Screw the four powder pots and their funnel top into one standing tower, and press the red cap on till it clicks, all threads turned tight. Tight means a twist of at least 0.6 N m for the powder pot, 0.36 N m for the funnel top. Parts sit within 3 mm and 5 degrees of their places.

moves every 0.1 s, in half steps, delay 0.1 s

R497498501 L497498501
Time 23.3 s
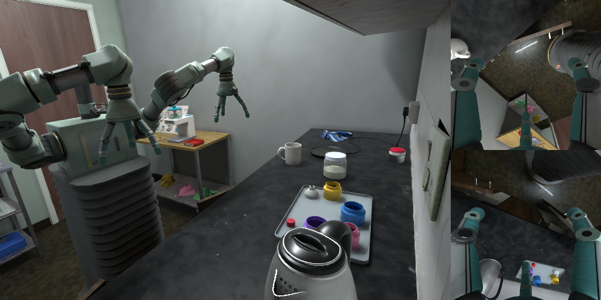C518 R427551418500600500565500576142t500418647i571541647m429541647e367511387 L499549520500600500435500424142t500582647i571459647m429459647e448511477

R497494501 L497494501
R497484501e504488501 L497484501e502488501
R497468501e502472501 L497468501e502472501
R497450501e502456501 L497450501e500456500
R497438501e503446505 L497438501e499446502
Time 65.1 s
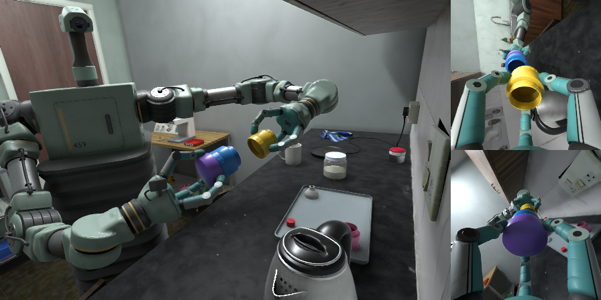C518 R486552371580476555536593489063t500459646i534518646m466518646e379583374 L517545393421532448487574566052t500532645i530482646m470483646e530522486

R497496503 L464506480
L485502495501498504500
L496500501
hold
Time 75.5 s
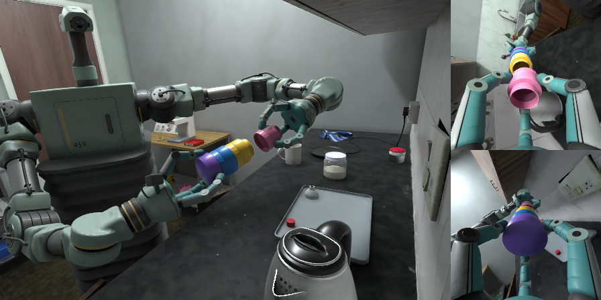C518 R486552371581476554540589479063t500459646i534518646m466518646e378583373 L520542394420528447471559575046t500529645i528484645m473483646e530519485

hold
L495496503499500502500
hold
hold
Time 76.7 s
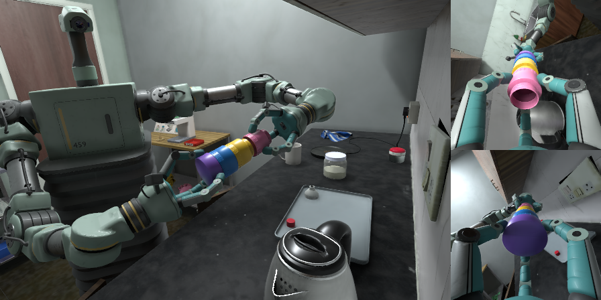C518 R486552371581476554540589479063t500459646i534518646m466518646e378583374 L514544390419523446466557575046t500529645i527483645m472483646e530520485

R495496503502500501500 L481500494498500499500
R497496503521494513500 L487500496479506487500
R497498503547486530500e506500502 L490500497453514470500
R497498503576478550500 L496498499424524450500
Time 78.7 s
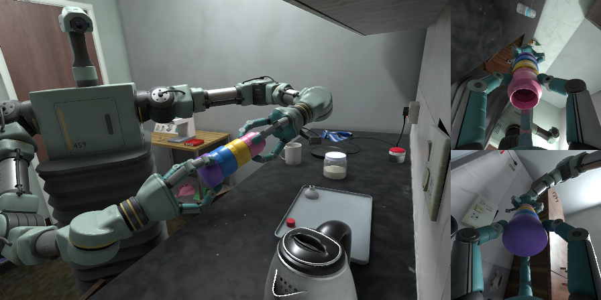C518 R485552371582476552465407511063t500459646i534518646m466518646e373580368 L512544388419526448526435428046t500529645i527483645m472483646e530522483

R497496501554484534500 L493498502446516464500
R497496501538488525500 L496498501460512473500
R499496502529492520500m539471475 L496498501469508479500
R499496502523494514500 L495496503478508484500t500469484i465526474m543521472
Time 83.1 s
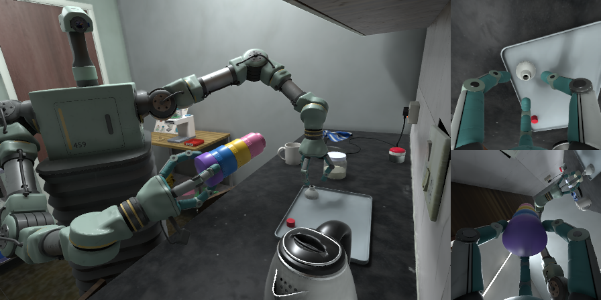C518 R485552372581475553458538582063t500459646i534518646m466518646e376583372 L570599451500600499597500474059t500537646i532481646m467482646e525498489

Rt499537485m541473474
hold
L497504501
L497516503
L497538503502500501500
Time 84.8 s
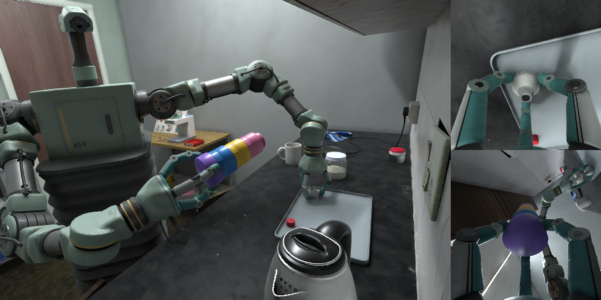C518 R485552372581475553458539582063t500459646i535517646m467519646e376583372 L570613452500600500597500478046t500531646i527485646m474485647e528508487

R497498501452514468500 L477378474486462523500t500475488i469518482m531519481
R497496501438518459500m538472476 L459354451480434542500t500466481i460523471m540523470
R497496501431520453500 L444350432481412559500t500468482i461522472m539522471
R497498501429520452500 L433358415487402574500t500469483m539522472
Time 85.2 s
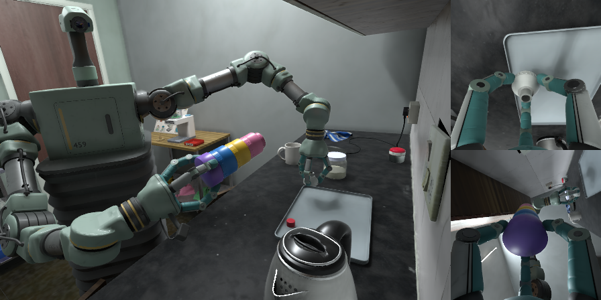C518 R485552372581476554475569568063t500459646i535518646m466518646e377582372 L565592446486599491599514503041t500528645i525486646m475486646e525497489

R500498500429520452500 L426366405494400584500t500470484
R500498500427520452500 L422374397502404591500e515522473
R499498502427520452500 L420376397511408596500
R497498503429520452500 L417378398520416601500
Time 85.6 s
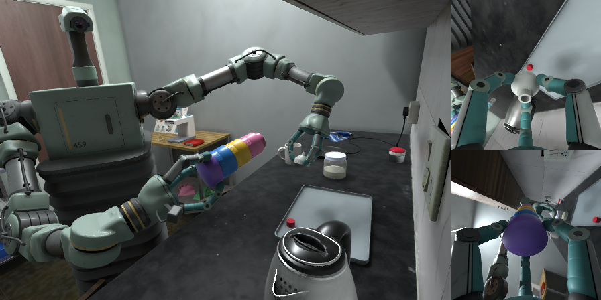C518 R486552371580476555502593538063t500459646i534518646m466518646e378582373 L553571430456585472570553549041t500527645i525486646m476486646e525497486

R497496503429520452500 L417378400527426605500
R496496501438518457500 L411386398532438609500
R497496501452514466500 L405400396537448613500
R497498501469508478500 L403432408534462597500
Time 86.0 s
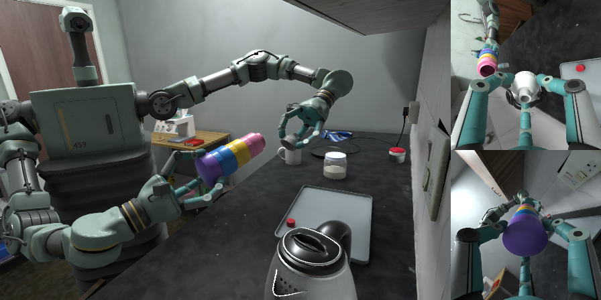C518 R486552372580476555532595494063t500459646i534518646m466518646e379582373 L539549411429553454499565576041t500527645i525486646m476486646e527499482

R497498501485504489500 L415470431525476567500
L439496460512488535500
L466504483
hold
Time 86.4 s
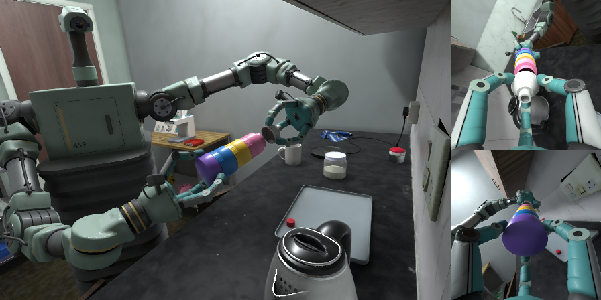C518 R486552371580476556540589480063t500459646i534518646m466518646e379582373 L524540397419525447459541582041t500527645i525486646m476486646e528501479

R497496503
hold
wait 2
Li460521472
R497496503 L494496504
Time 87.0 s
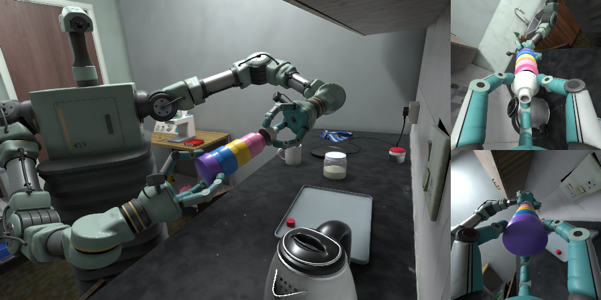C518 R486552371580476556540589481063t500459646i534518646m466518646e379582373 L523541396419524446458540581041t500527645i525486646m476486646e528502479

L494496506
hold
hold
hold
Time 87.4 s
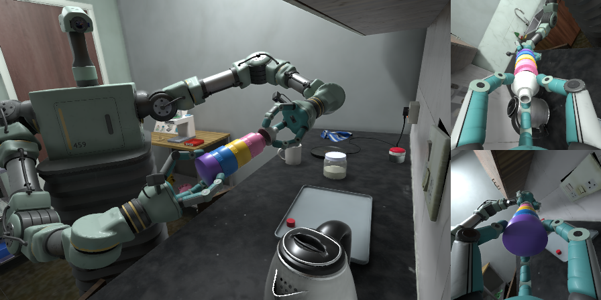C518 R486552371580476556540589481063t500459646i534518646m466518646e379582373 L523541396419524446458540581041t500527645i525485646m475486646e528501480

L486502498
L479506493499498502500
L476506490
L477504493
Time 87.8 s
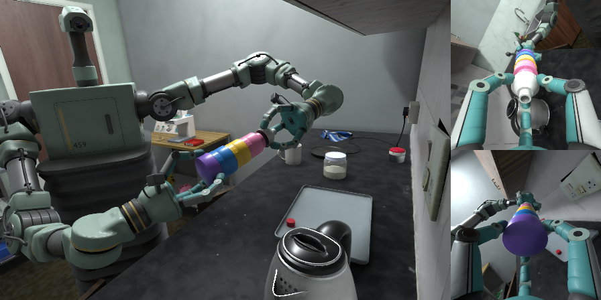C518 R486552371580476556540589481063t500459646i534518646m466518646e379582373 L520542395419523446457540581041t500527645i525485646m475486646e528501480

L481500494
R497496503504498501500e508500507 L481500494495502496500m540521472
R497496503526492517500 L487498496474508483500
R497496503552486534500 L492500499448516466500
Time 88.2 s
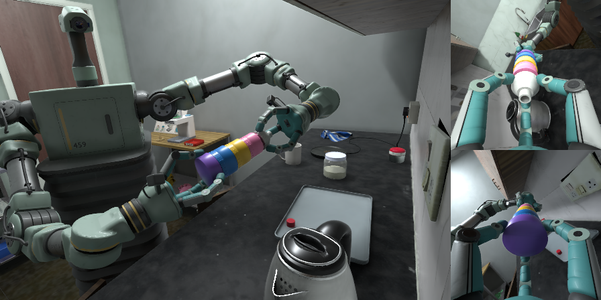C518 R486552371580476556538591485063t500459646i534518646m466518646e379582374 L518543393419523446459545579041t500527645i525485646m475486646e528502480

R497496503580478553500 L496498501420524447500
R496496505597472565500 L496498501403528435500
R496496505606470570500 L494498500393530428500
R494494504610468571500 L494498500391532427500
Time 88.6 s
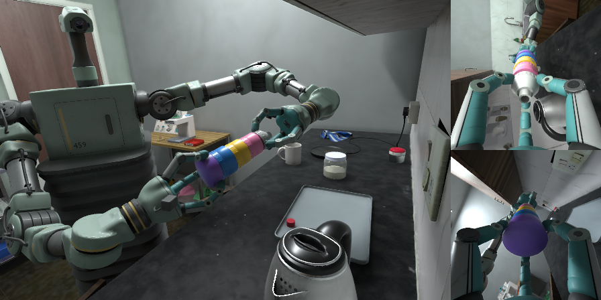C518 R486552372580475555508595531063t500459646i534518646m466518646e379583373 L518543393419522446488584553041t500527645i525485646m475486646e529509483

R494494504610468571500e500500500 L494498500391532427500
R497494503611468573500 L494498500391532427500
R497494503611468573500 L496498501390532425500
R497494503611468573500 L494496500390532425500
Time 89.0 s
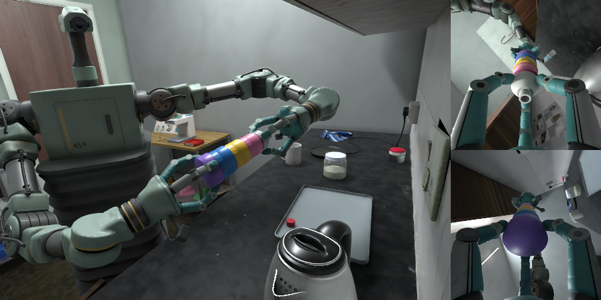C518 R485552372581475553463549579063t500459646i535518646m466518646e377583373 L518543393419522446534593488041t500527645i525485646m475486646e530515484

R497494503609468573500 L494496500390532425500
R497494503609468573500i465480483m539472475 L493496502391532427500
R497494503611468573500 L493496502391532427500
R497494503611468573500e499490491 L493496502391532427500
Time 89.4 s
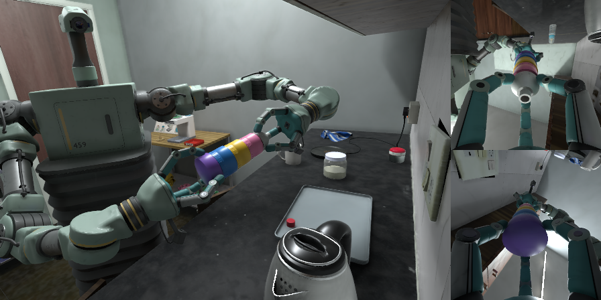C518 R485552372582476552442461572063t500459646i535518646m466518646e374582370 L518543393419523447558533426041t500527645i525485646m475486646e530518485

R497494501611468573500 L494496500389532427500
R499494502608470570500 L494496500391530427500
R499496502597472565500 L493496502401528435500
R497496501583476554500 L493496502417524444500
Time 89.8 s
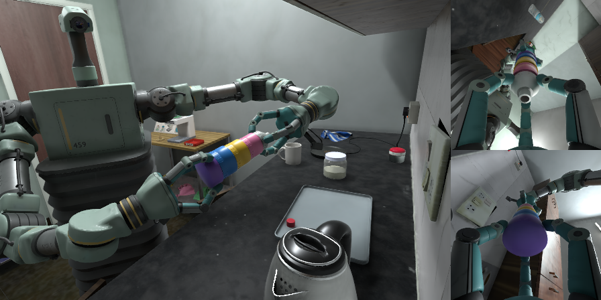C518 R485551371582478552460412525063t500459646i535518646m466518646e374581368 L517543392419524446544464418041t500527645i525485646m475486646e530518485

R497496501566480542500 L493496502434520456500
R497496501550486533500 L494496500450514467500
R499496504536490524500 L495498503462510475500
R499496504527492519500 L495498503473508481500t500471485i462524471m541518472
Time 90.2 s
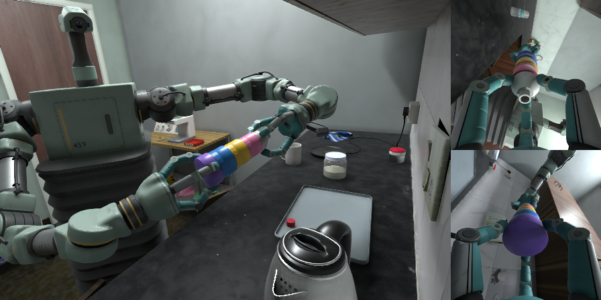C518 R485551371582478553484402485063t500459646i535517646m467519646e373579366 L517543392419524446521427436041t500527645i523483645m474487646e530518485

R499496504523492514500m540470473 L495496503478506484500i464525472m543517471
R497496501519494512500 L496496501481504488500i467527473m545515471
R499496502514496509500i463483483m539469473 L496496501485504489500
R497496503510498507500 Li469528474m546514471
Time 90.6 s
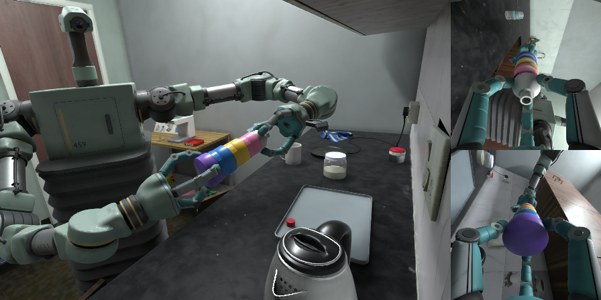C518 R485551371582478554493404472063t500459646i537516646m468520646e373578365 L517543392419524446513417445041t500527645i519482645m471488646e530518485

R497496503509498505500m537468474 L496496501492502493500
R497496503507498504500 Li470529474m547514471
R499496502507498504500i461485483m536468474 L495498503492502493500
R499496504506498506500 L495498503492502493500
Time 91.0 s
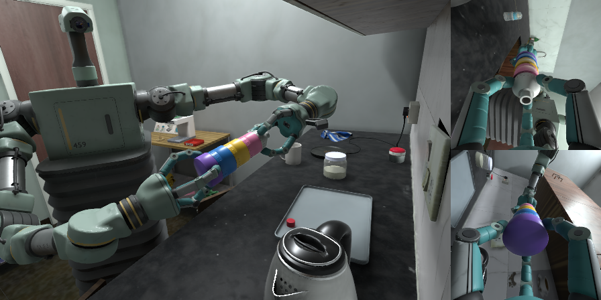C518 R485551371582478554495405468063t500459646i537516646m468520646e372577365 L517542392419524446510415448041t500527645i520482645m472487646e530518485

R499496504508498507500 L496498501492502493500i470530473m547514470
R496496501498500499500 L496496501502500501500
Ri461486483m536467474
Lt499471485i471531473m547513470
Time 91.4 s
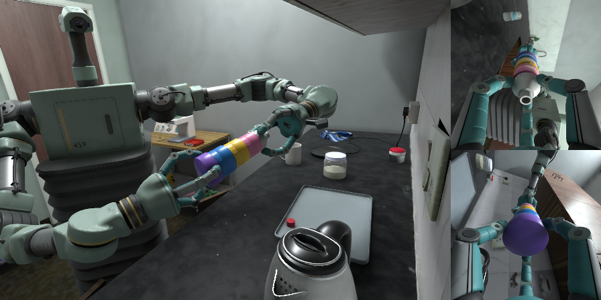C518 R485551371582479554496405468063t500459646i537517646m468520646e372577365 L517543392419524447509415448041t500527645i520483645m472487646e530518485

R497498503504500501500m534467476 L497496503497500497500t499471485m548514469
L497496503495500496500
Rt500523493i476490492m525481488
R496496501502500501500t500504499i495498499m504496499
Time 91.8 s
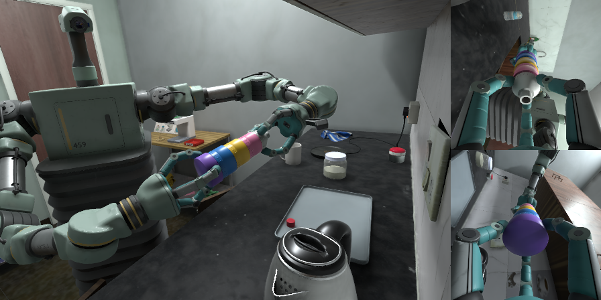C518 R485552371582478554495405469063t500459646i536517646m468519646e372578365 L517542393419524446510415448041t500527645i521483645m473486646e530518485

R496496501500500500500t500499500i501501500m499500500 Lt499471485i470531473m547514469
Rt500497500i500502500m496499500 L496498501499500497500
R492498499500500500500t500497500i500504500m495499500 L503496505501498498500
R485498493t500494500i502505500m492503500 L519492519507498498500t499471485i458522471m534521475
